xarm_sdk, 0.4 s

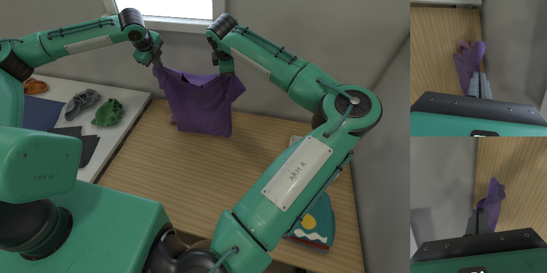R 707 -154 410, 44 0 -90, -87 -27 -42, 3. L 705 123 411, 44 0 -90, 86 -28 42, 2. Base. Camera 35 -288 871, 60 22 -77, 28 -96 -5
right.set_servo_cartesian([707.1, -153.9, 409.7, -154.9, -7.0, -75.9])
right.set_gripper_position(19)
left.set_servo_cartesian([704.8, 123.4, 411.0, 154.7, -7.0, 75.2])
left.set_gripper_position(19)
base.move(0.0, 0.0, 0.0)

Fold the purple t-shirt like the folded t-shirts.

right.set_servo_cartesian([665.1, -154.7, 394.3, -156.2, -6.6, -75.7])
right.set_gripper_position(0)
left.set_servo_cartesian([663.3, 124.6, 395.0, 156.2, -6.6, 75.0])
left.set_gripper_position(0)
